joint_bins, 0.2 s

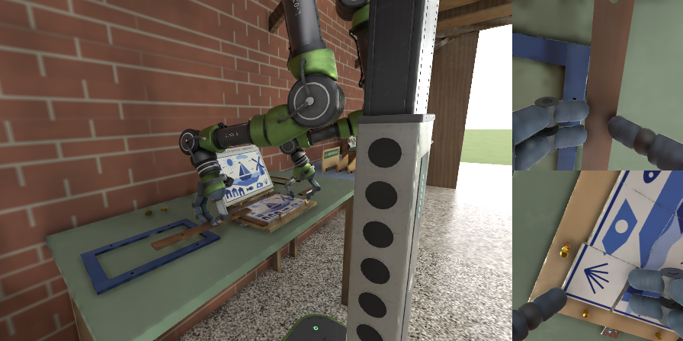R joints -25 -21 95 -6 -107 -7, 247 -159 37, 11 3 -99, 84 52 11, 48, tips 0 -33 130, 12 32 131, -12 32 131. L joints 14 -19 101 -10 -113 -14, 277 289 76, 12 4 -99, -99 0 -12, 15, tips 0 17 129, 12 -15 131, -12 -16 131. Torso joints 817. Base. Camera -235 656 358, 65 -73 -21, -75 -66 -3

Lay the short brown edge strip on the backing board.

144 124 131 157 136 173 98 128 128 128 128 128 128 128 128 128 128 128 128 128 128 128 1 128 128 128 128 128 128 128 128 128 128 128 128 128
